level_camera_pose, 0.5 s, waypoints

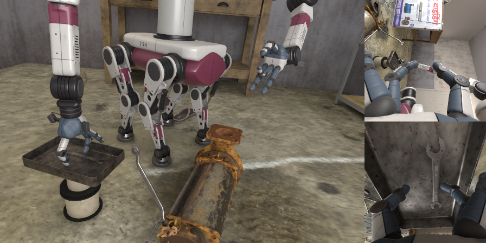R -314 445 650, 0 100 0, 31 0 95, 64, tips 0 -43 142, 23 103 129, 0 39 142, -23 103 129. L 272 116 781, -69 1 -72, -1 -100 0, 30, tips 0 25 145, 23 -102 129, 0 -23 147, -23 -103 129. Camera 660, 3 41 91, 100 -7 0
R421611413500600500531500595064t500500500i500500500m500500500r500500500 L568529445431501428499400500030t500500500i500500500m500500500r500500500

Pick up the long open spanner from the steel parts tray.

R423611417500600500531500595035t500514487i500501499m500483488r500500499 Lm500500499r500501500
